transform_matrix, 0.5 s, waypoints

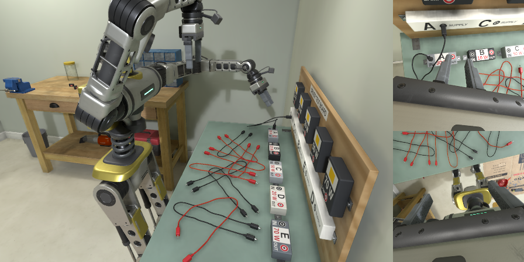R 275 45 1320, 0 0 -100, 0 -100 0, 110. L 560 399 1060, 56 -19 -80, -32 -95 0, 27. Base. Camera 491 -785 1474, -22 87 -44, 97 24 -3
right matrix: 1.000 0.000 0.000 0.275 0.000 -1.000 0.003 0.045 0.000 -0.003 -1.000 1.320; gripper: 0.110
left matrix: 0.762 -0.316 0.565 0.560 -0.255 -0.949 -0.186 0.399 0.595 -0.003 -0.804 1.060; gripper: 0.027
base: 0.000 0.000 0.000

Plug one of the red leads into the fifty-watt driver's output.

right matrix: 1.000 0.000 0.001 0.276 0.000 -1.000 0.003 0.045 0.001 -0.003 -1.000 1.319
left matrix: 0.673 -0.649 0.354 0.466 -0.573 -0.760 -0.305 0.375 0.468 0.002 -0.884 1.081
